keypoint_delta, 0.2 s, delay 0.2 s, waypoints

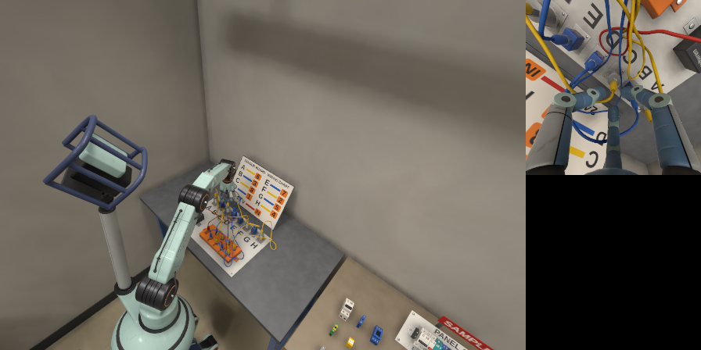R -136 1065 1039, 0 100 0, -88 0 48, 26, tips 0 -21 147, 18 11 146, -18 11 146. Base. Camera 1191, 5 64 77, 100 -7 0

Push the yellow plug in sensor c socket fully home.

R500510501484499478515499522i500500501m500500501 B500500500
